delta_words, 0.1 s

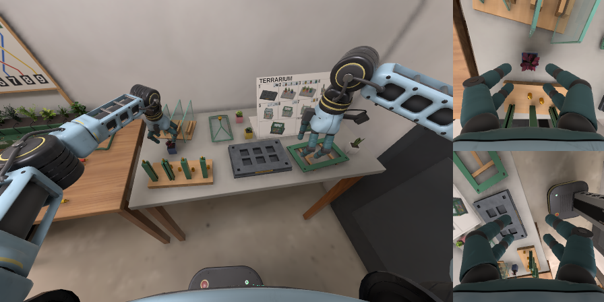R 245 366 322, 0 100 0, -15 0 -99, 51, tips 19 -34 131, 19 34 131, -19 34 131, -19 -34 131. L -265 515 501, -2 99 15, 99 0 14, 51, tips 19 34 131, 19 -34 131, -19 -34 131, -19 34 131. Base. Head -3 51. Camera 637, 0 77 63, 100 0 0

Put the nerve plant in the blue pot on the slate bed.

R right 0 open 1t500500500i500500500m500500500r500500500 L right 1 down 6 near 1 open 1t500500499i500500500m500500500r500500500
